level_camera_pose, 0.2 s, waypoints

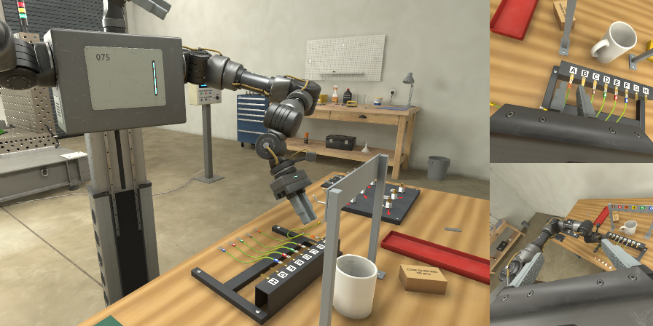R -188 -147 784, 83 50 26, 12 29 -95, 110. L 161 350 721, 44 79 -43, -66 -4 -75, 20. Camera 457, 0 27 96, 100 0 0
R453463446583550526512529405110 L540588430544579457434496425020

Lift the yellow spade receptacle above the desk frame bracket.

L540587433536586465450486415020
